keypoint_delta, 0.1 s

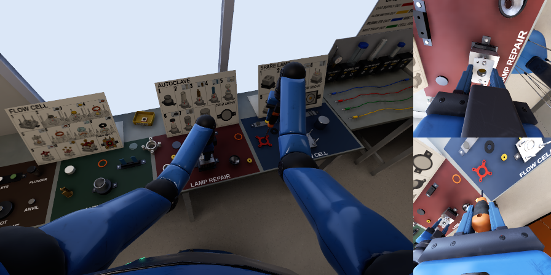R 281 639 544, 0 100 0, 96 0 -29, 32. L -4 815 472, 0 100 0, 24 0 -97, 42. Base. Camera 910, 0 82 57, 100 0 0

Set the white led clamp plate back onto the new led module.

R500500500530499491470499509 L500502500499501505501501496 B500500500
